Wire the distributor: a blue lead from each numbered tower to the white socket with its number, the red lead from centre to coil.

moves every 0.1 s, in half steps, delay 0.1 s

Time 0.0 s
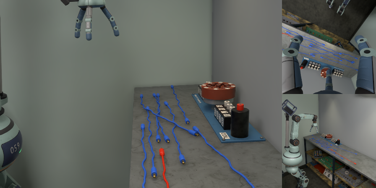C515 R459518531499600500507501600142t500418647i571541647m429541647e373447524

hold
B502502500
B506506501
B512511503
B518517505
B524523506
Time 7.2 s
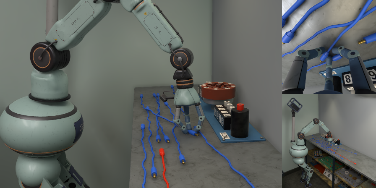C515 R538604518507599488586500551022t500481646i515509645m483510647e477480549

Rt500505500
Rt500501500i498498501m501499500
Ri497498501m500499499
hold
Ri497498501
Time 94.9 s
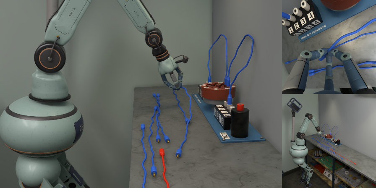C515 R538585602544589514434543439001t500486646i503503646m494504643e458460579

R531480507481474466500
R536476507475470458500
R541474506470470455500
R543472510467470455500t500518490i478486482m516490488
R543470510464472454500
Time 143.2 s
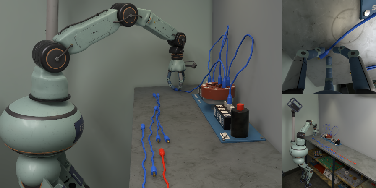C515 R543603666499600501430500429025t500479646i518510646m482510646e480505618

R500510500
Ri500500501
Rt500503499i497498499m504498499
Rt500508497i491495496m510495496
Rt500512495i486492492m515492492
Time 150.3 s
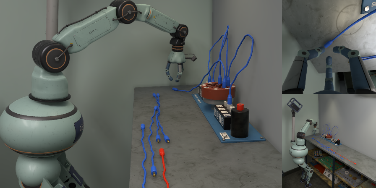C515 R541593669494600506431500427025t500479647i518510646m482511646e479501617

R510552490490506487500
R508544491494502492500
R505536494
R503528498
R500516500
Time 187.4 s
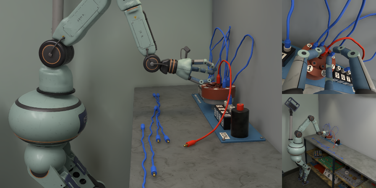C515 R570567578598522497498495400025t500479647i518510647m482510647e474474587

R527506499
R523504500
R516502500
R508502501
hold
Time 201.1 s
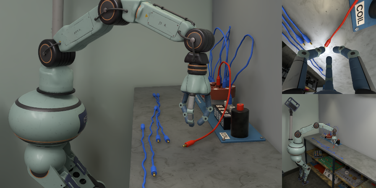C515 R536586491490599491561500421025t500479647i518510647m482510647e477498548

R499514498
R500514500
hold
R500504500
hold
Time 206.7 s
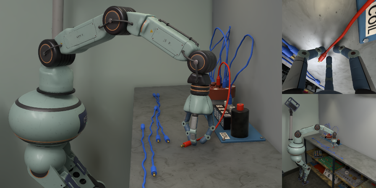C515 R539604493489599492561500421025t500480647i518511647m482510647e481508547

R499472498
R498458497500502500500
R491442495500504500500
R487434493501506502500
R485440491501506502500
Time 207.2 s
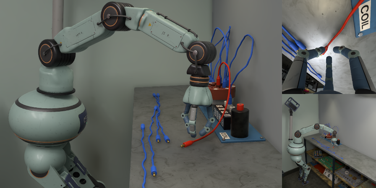C515 R538593492489599492560500420025t500480646i518511647m482510647e479501548

R484458490500506500500
R488484491
R494506495500502500500
R499516498
R500516500
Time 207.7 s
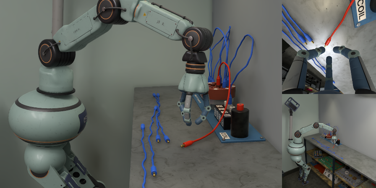C515 R535587490489599492557500418025t500480646i518511647m482510647e477499548

hold
hold
R500500500
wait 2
R502510503498500501500
R508522507498498504500
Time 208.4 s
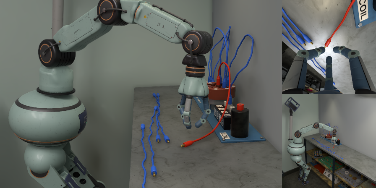C515 R535589490489599492557500418025t500480646i518511647m482510647e477500548

R513536510497496505500
R514548512495496506500
R510548510495498506500
R508544507
R503534500498498501500
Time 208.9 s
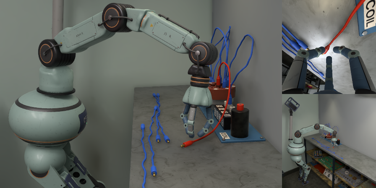C515 R537599493484598489559500419025t500480646i518511647m482510647e482508548

R499524498
R497516500
R500510500
R500508500
Ri501500501
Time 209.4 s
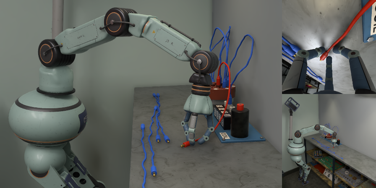C515 R538604493484598488559500419024t500480646i516510645m482510647e483510548

Ri502500502
Ri503500502
Rt500504500i499499502m505497500
Ri498498501
Rt500504500
Rt500504500i498498501m505497499
R497504500t500499500i498499501m501499499
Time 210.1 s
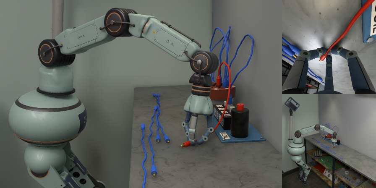C515 R538604493484598488559500419015t500483646i512507645m486508647e483510548

Ri498498501
Ri498498501
Ri498498501
Ri498498501
Ri497498501
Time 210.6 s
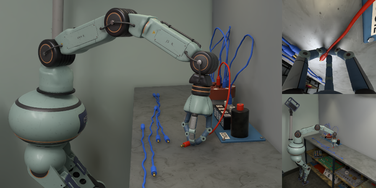C515 R538604493484598488559500419012t500483646i508505646m487508647e483510548

Ri497498501
Ri497498500
Ri496498500
Ri496497500
Ri499499500
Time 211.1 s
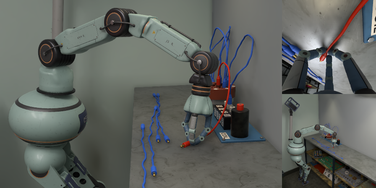C515 R538604493484598488559500419009t500482646i503502647m487508647e483510548

Rt500514494i484491488m517490490
Rt500527484i471483471m531482475
Rt500534476i463478455m537479463
Ri463478456m533481466
Rt500532477m532482468
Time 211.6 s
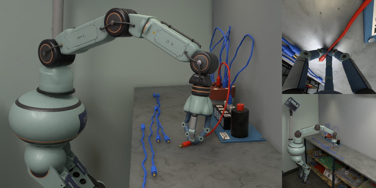C515 R537605493484598488559500419000t500485645i502501646m494503642e483510548

hold
Rm532482468
hold
R500500500
R500494500
R500484500t500530479i464480460m530483471
R500470500499502498500t500525484i469482469m525486479
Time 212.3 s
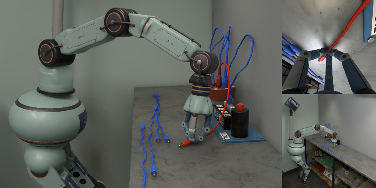C515 R537603493484598488559500419000t500485645i502501646m494503642e482509548

R501460502496504498500t500520489i475486478m519489486
R505452503494508495500t500515492i480489484m514492491
R512446506488512491500
R516444508482518484500t500515492
R520444512479522476500
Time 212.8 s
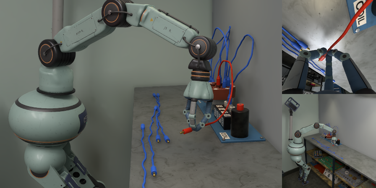C515 R540590494490597480551488415001t500485646i502501646m493504643e480498553

R521444514479524470500
R523448513480524468500
R521454511483522468500
R520460510487518467500
R520460510487514464500
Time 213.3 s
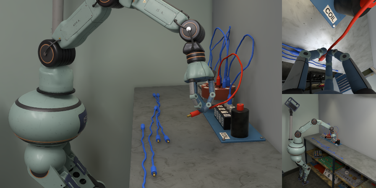C515 R547577496512592463524461411001t500485646i502501646m493504643e473481562

R519462511492512463500
R519464511495512461500
R520466510496512460500
R523466510498508458500
R522470508501506459500
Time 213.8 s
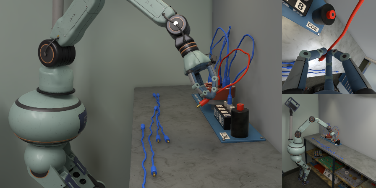C515 R553566499540580455498452413001t500485646i502501646m493504643e465471568

R519474508505504461500
R518476506506502462500
R518478506508500461500
R519480508509498460500
R519482508510496461500t500517491i478487482m517491488
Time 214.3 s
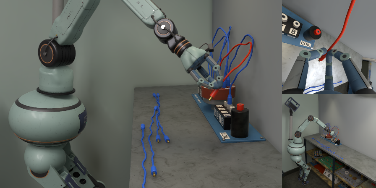C515 R559559501566563458480461410001t500485646i502501646m493504643e461468568

R518486506513494465500
R518488506514492463500
R518488506514490463500i479488483m516491489
R518488506516488465500i478487482m517491488
R519490505517488466500i479488483m516491489
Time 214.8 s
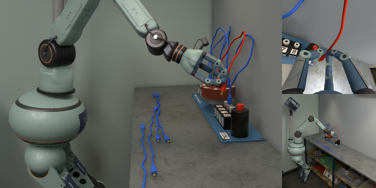C515 R565555503586541471477481405001t500485646i502501646m493504643e462470564

R520498502515488471500t500519490i476486479m519490486
R523504500512488473500t500522487i473484474m522487482
R530512499510490480500t500519489i476486479m519490486
R533520497506494488500t500517491i478487482m517491489
R530524497502498493500t500515492i480488484m515492490
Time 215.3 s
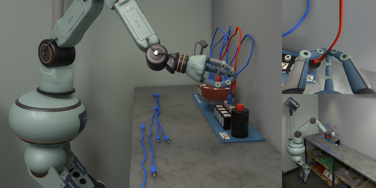C515 R572556504595525482483495402001t500485646i502502646m493504643e467479556

R524526499
R514518499
R507510499
R502504499
hold
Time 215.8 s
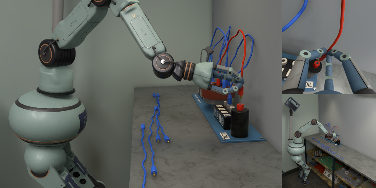C515 R576561503596524482483496402001t500485646i502502646m493504643e471484555

hold
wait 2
R494508502
R492516503
R496516501
R500512500
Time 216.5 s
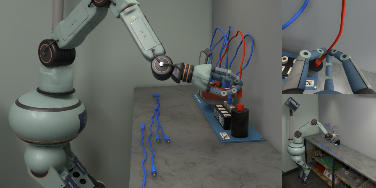C515 R575563503596524482483496402001t500485646i502502646m493504643e471484554

R503512498
R505512496
R503512498
R502512499
R498512501
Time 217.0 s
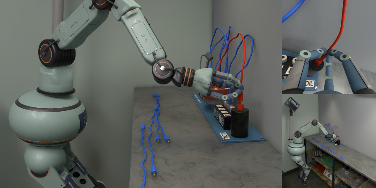C515 R576566503596523482483496402001t500485646i502502646m493504643e472487553

R498514501t500517491i478487482m517491488
Rt500521488i474485477m521488484
Rt500524486i471483472m524486480
Rt500527483i468481467m527484476
Rt500529480i465480461m530483471
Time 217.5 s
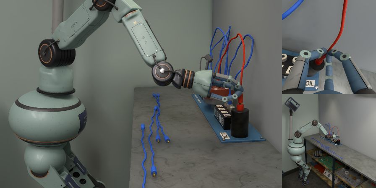C515 R575567503596523482483496402001t500485645i502502646m494504643e473487553

Rt500532477i463478456m533481467
Rm532481467
R500508500
R500520500
R500534500
R500546500
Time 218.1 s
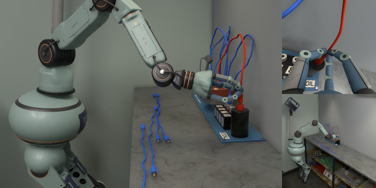C515 R576568503596522482483496402000t500485645i502501646m494504643e473489552

R500552500
R497548500m531481468
R499544498
R499524498
R499508498
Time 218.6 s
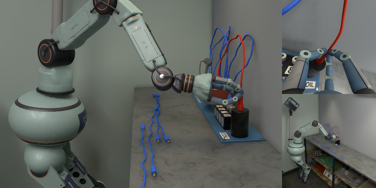C515 R576569503596521482483496402000t500485645i503502646m495504643e474490552

R497504500
hold
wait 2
R498504501t500531478i463479457
R498500501t500524485i472484471m523486479
Rt500508496i495497492m505497496
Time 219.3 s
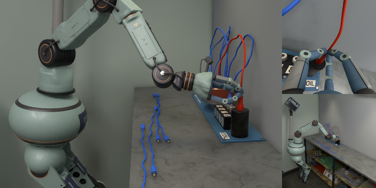C515 R576569503596523482483496402000t500485645i503501646m494504643e473488553

R497500500t500496501i513507500m490505503
R490498500t500493502i516508501m489506504
R478494502t500493502i517508502
R468490505496500501500t500496501i510505502
R459488506494500505500t500499500i502501501
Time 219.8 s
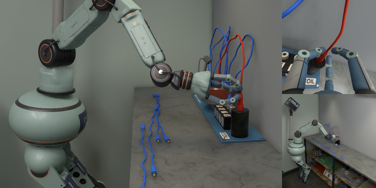C515 R572568503596524482483495402024t500479647i518510646m484510646e471485553

R452488507489502509500t500501500i499499500
R451494505482502516500
R457500503471502525500
R461504502465502533500
R464508503463500537500
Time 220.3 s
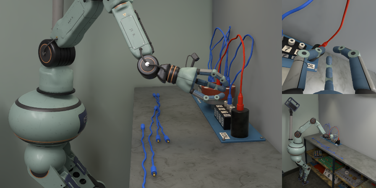C515 R560566505591534476484475405025t500480647i518510647m483510647e465475559

R464510503462496540500
R466510501464494538500
R468510502467494536500
R468510502470492536500
R468508502472490539500
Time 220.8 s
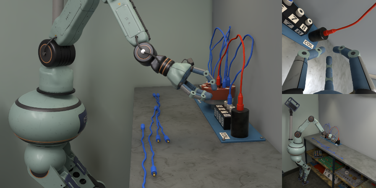C515 R550570505577554465503443418025t500480647i518510647m483510647e460468565

R466508501475488540500
R466510501475484540500
R466510501476482541500
R466510501479482542500
R467510500482482539500
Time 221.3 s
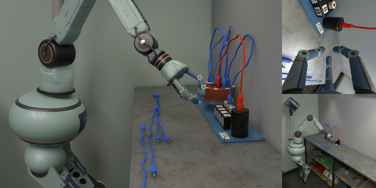C515 R540572506558571460538433436025t500480647i518510647m483510647e457464569

R468510497485480539500
R468510497488478540500
R466510499491476540500
R467510500494476538500
R467508500497476535500
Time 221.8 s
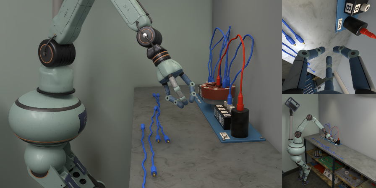C515 R530575506538584461572447455025t500480647i518510647m483510647e456464570

R467510500500474536500
R466510499503472536500
R468510497504472535500
R469510499507472532500
R469510499511472530500
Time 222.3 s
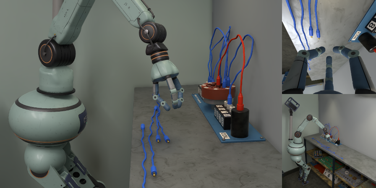C515 R521578506518594471594475476025t500480647i518510647m483510647e457465568

R468512497512472529500
R472518497514474525500
R476526498513478520500
R484532500510484513500
R492534499505492506500
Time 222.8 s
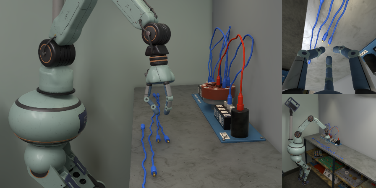C515 R513583506501599485600498497025t500480647i518510647m483510647e460469562

R494528499
R498516501
R500508500500500500500
hold
hold
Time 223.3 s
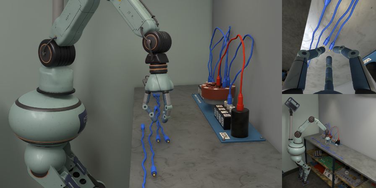C515 R512589506500599486600500500025t500480647i518510647m483510647e462471561

hold
R497510505
R496522511
R494538518500498500500
R490548520
